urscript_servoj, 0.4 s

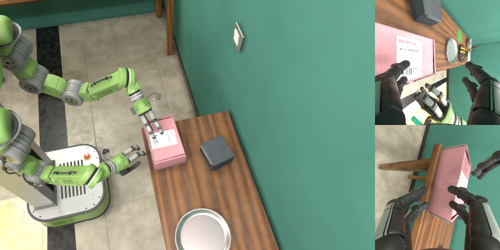R joints 27 -25 23 126 76 -104 -10, 470 -199 842, 71 40 -57, 51 26 82, 41, tips 18 -28 147, 18 28 147, -18 33 148, -18 -28 146. L joints -21 6 48 76 69 -104 164, 567 -149 953, 32 -76 -57, -3 -61 79, 110, tips 18 63 147, 18 -63 146, -18 -73 144, -18 63 147. Torso joints 583. Base. Camera 495 -744 2104, 16 45 -88, 97 -24 5
servoj([0.4627, -0.4441, 0.3997, 2.2036, 1.3226, -1.8166, -0.1664]) # right
rq_move(173) # right
set_thumb([0.018, -0.028, 0.147]) # right
set_index([0.018, 0.028, 0.147]) # right
set_middle([-0.018, 0.033, 0.148]) # right
set_ring([-0.018, -0.028, 0.146]) # right
servoj([-0.3708, 0.1059, 0.8306, 1.3312, 1.2003, -1.8113, 2.8561]) # left
rq_move(32) # left
set_thumb([0.018, 0.063, 0.147]) # left
set_index([0.018, -0.063, 0.146]) # left
set_middle([-0.018, -0.073, 0.144]) # left
set_ring([-0.018, 0.063, 0.147]) # left
set_torso([0.583])
set_base([0.000, 0.000, 0.0000])

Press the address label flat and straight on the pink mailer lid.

servoj([0.7433, -0.1989, 0.6644, 1.8624, 1.9525, -2.4246, 0.3128]) # right
set_middle([-0.018, 0.028, 0.147]) # right
servoj([-0.1509, -0.0853, 0.9525, 1.5040, 1.3362, -1.9808, 2.7480]) # left
set_middle([-0.018, -0.064, 0.147]) # left
set_torso([0.582])
set_base([0.000, 0.000, -0.0001])
